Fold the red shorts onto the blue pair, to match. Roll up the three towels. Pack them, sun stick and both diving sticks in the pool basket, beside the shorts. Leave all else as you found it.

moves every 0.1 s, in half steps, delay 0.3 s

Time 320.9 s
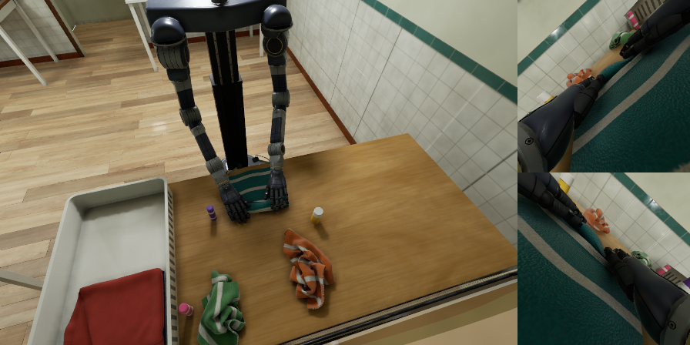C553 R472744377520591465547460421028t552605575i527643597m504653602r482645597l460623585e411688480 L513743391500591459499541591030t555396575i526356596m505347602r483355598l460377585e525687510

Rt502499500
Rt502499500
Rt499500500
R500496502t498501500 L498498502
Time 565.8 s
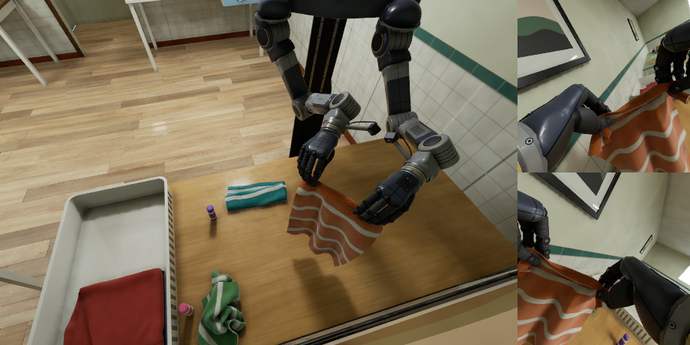C553 R536633344478582447444445439003t515538624i522557626m504556627r488550622l473551610e545651451 L562633319447581474556556561001t516463625i523447627m504447626r488453621l472451609e626643411

R497458503e500460498 L500458502e500456498
R497460503e500460500 L498458502e500458498
R497462503e500460500 L498460500e500458498
R497462503e498460500 L500460500e498458498
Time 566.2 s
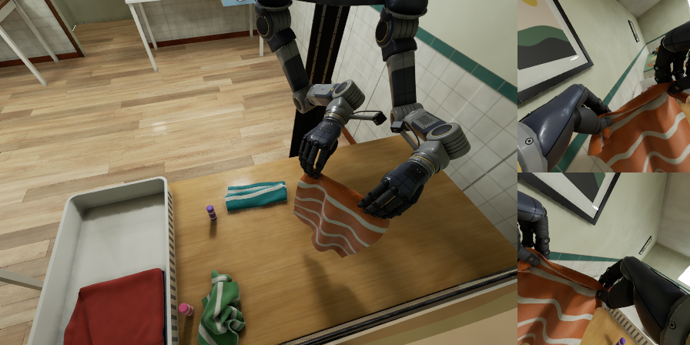C553 R536624344478582447444445439003t515538624i522557626m504556627r488550622l473551610e545642451 L562624320447581474556556561001t516463625i523447627m504447626r488453621l472451609e626634412

R497462505e498462500 L500462502e498458498
R497468505e497464503 L498468502e498462500
R497476503e497470503 L498476502e498468502
R497486503e496482501 L500486502e500480500
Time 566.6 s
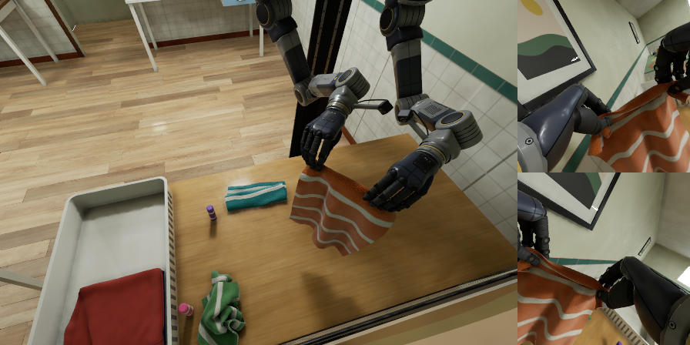C553 R536615344478582447444445439003t515538624i522557626m504556627r488550622l473551610e545633451 L562615319447581474556556561001t516463625i523447627m504447626r488453621l472451609e626625412

Re498496500
hold
hold
hold
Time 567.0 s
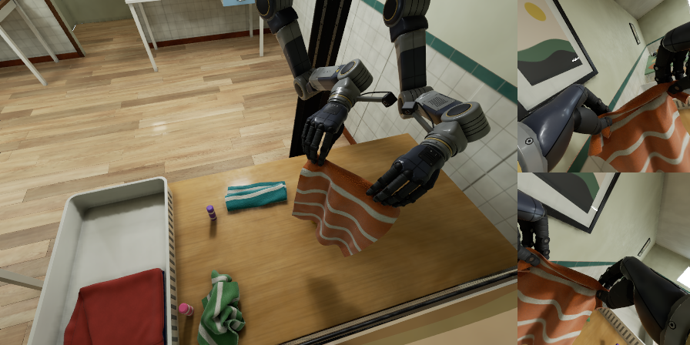C553 R536612344478582447444445439003t515538624i522557626m504556627r488550622l473551610e544629452 L562612320447581474556556561001t516463625i523447627m504447626r488453622l472451609e626621412

hold
hold
hold
hold
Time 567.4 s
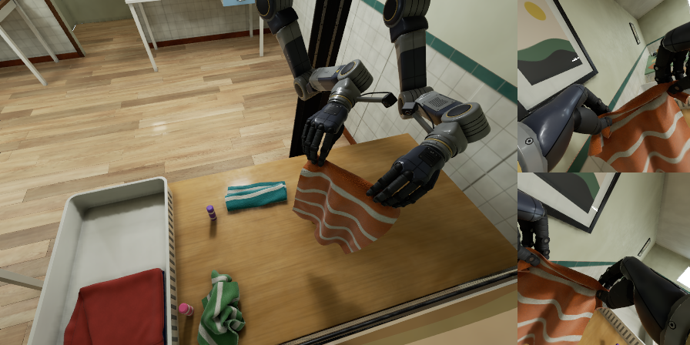C553 R536612344478582447444445439003t515538624i522557626m504556627r488550622l473551610e544629452 L562612319447581474556556561001t516463625i523447627m504447626r488453621l472451609e626621412

hold
hold
hold
hold
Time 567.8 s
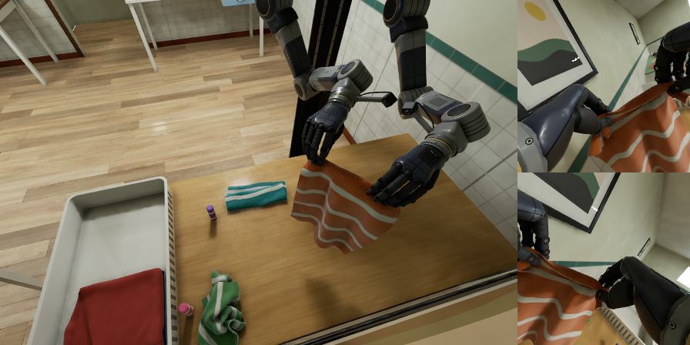C553 R536612344478582447444445439003t515538624i522557626m504556627r488550622l473551610e544629452 L562612319447581474556556561001t516463625i523447627m504447626r488453621l472451609e626621412

hold
hold
hold
hold
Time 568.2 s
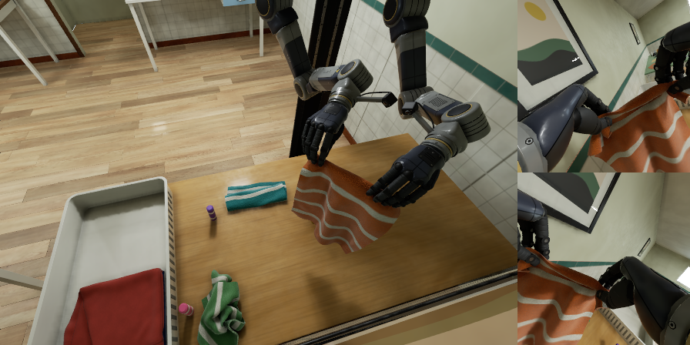C553 R536612344478582447444445439003t515538624i522557626m504556627r488550622l473551610e544629452 L562612319447581474556556561001t516463625i523447627m504447626r488453621l472451609e626621412

hold
R490496521500494500500 L495498526500494500500
R483496536500486500500 L495496550500488500500
R481496545500484498500 L492494559500484498500
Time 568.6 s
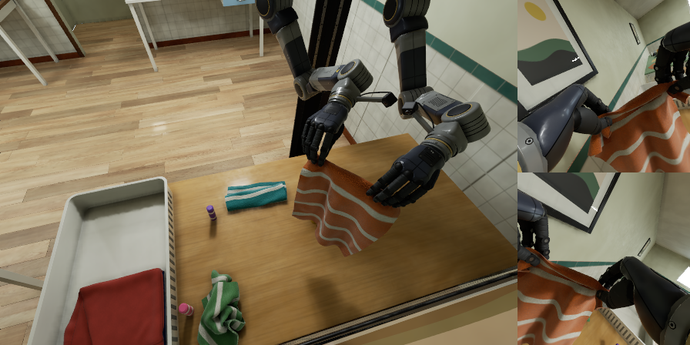C553 R536612344478582447444445439003t515538624i522557626m504556627r488550622l473551610e544629452 L562612319447581474556556561001t516463625i523447627m504447626r488453621l472451609e626621412

R481494545500486498500 L490494559502484498500
R482496541500486500500 L490496559502486500500
R484498538500486500500 L492498557502486500500
R484496538500486500500 L492496555500486498500
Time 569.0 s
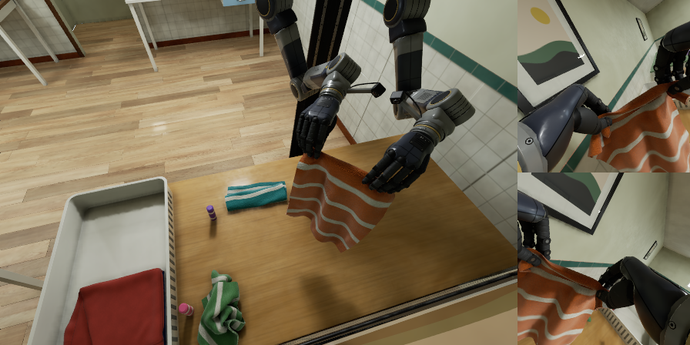C553 R533611352485582444450445433003t515538624i522557626m504556626r488550622l473551610e540635458 L561611330451581469549555567001t516463625i523447627m504447626r488453622l472451609e626629420

R484496538502486500500 L492496555500486498500
R484496540502484500500 L490496557502486500500
R484496540500484500500 L490494557502486500500
R482494541500486498500 L490496557502486500500m501511494
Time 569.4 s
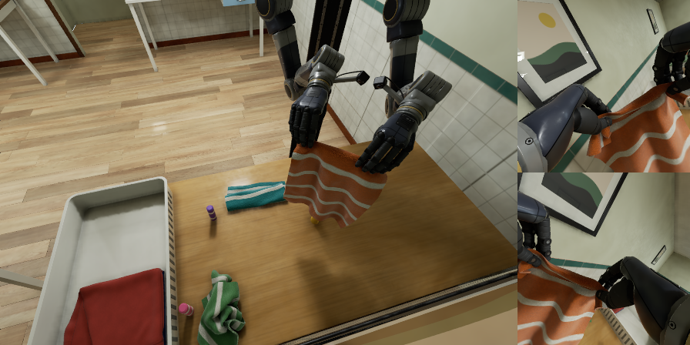C553 R530611360491582443458445428003t515538624i522557626m504556626r488550622l473551610e535639463 L560611342455582464542555572001t516463625i523447627m504447627r488453622l472451609e624635429

R484496540502486498500 L492496557500486500500
R486496538500486500500 L492496557500486498500
R486496538500486500500 L492496555502486498500
R484496540502486500500 L492496555502486500500
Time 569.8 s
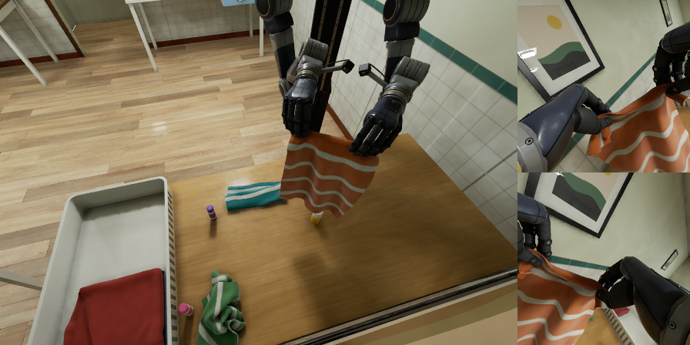C553 R526610368498582443466446423003t515538624i522557626m504555626r488549622l473551610e529642468 L558610354459582460533555577001t516462625i523447627m505446627r488453622l472451609e620640437

R482496541502486500500 L494496557502486500500
R484496538500484500500 L492496557502486498500
R484496538500484500500 L492496557500486498500
R484496540502486500500 L493496555500486500500
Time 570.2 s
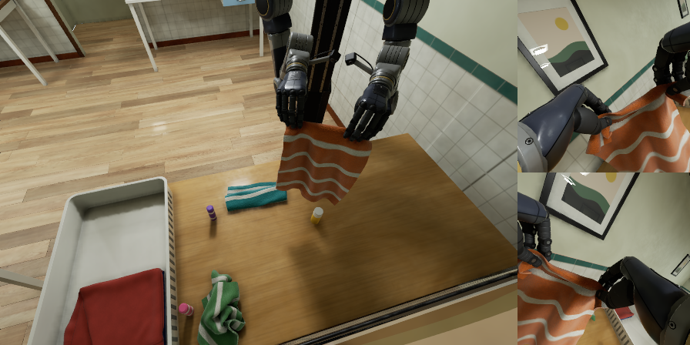C553 R523609377504583444475446419003t516538624i522557626m504555626r488549622l473551610e524644473 L557609366464582456524554581001t516462625i523447627m505446627r488453622l472451609e617643443

R485496536502488500500t503531485 L495496550502486500500
R493496522500492500500 L497496531
R498498509
L502500502i496522490
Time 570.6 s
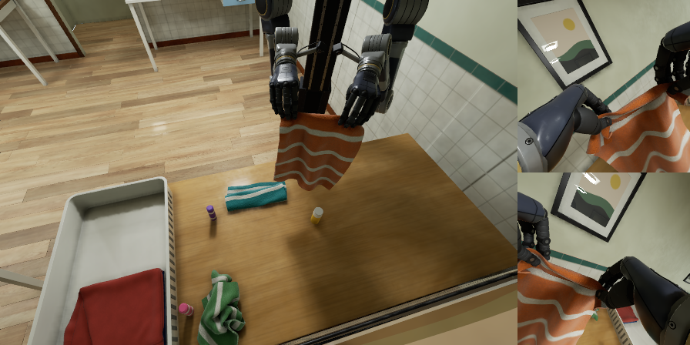C553 R520609385511583445484447417003t516538624i522557626m504555626r488549622l473551610e519646477 L556608378469583453516553583001t515462625i523447627m505446627r488453622l472451609e614644447

hold
hold
hold
B497500502
